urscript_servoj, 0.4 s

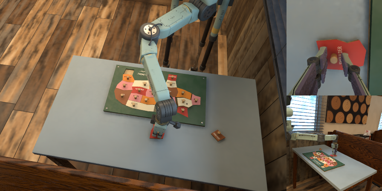R joints 47 93 -98 73 -88 85 -58, 835 -134 33, 0 -7 -100, -99 11 0, 28. Torso joints 605. Base. Camera 1260 -143 1069, -51 -8 -86, -16 99 0
servoj([0.8163, 1.6239, -1.7136, 1.2685, -1.5383, 1.4831, -1.0094])
rq_move(196)
set_torso([0.605])
set_base([0.000, 0.000, 0.0000])

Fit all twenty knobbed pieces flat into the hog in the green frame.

servoj([0.8375, 1.6050, -1.6871, 1.2529, -1.5039, 1.4721, -1.0436])
rq_move(206)
